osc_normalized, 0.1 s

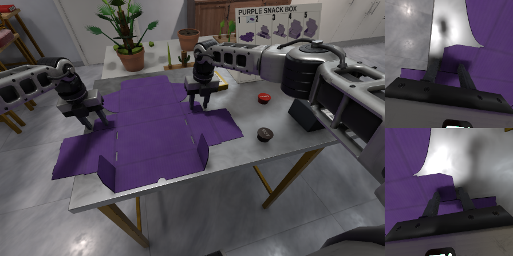R 608 -193 16, 5 7 -100, -1 -100 -8, 45. L 612 175 16, 5 -8 -100, -2 -100 7, 45. Base. Camera 117 -23 438, 66 -20 -73, -28 -96 0

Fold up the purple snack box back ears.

[0.002, 0.023, -0.004, 0.000, 0.000, 0.000, 0.19, 0.000, -0.021, 0.001, 0.000, 0.000, 0.000, 0.18, 0.000, 0.000, 0.000]
